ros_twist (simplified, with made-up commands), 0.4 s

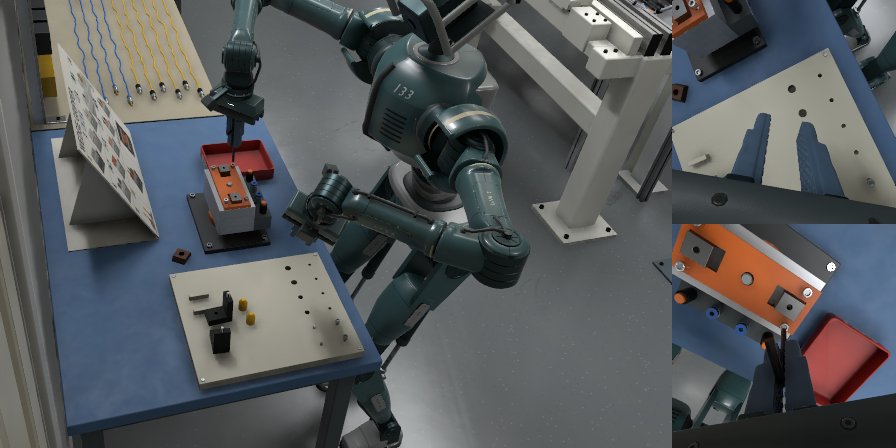R 426 -102 166, 0 1 -100, 71 -71 0, 5. L 369 219 156, 0 -48 -87, -77 56 -31, 24. Base. Camera 821 1250 1155, -34 -68 -65, -93 34 13

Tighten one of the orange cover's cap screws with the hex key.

right_twist: {linear: {x: 0.001, y: -0.001, z: -0.008}, angular: {x: 0.00, y: 0.00, z: 0.00}}
right_gripper: {position: 0.000}
left_twist: {linear: {x: 0.000, y: -0.001, z: -0.003}, angular: {x: 0.00, y: 0.00, z: 0.00}}
left_gripper: {position: 0.024}
cmd_vel: {linear: {x: 0.000, y: 0.000}, angular: {z: 0.000}}
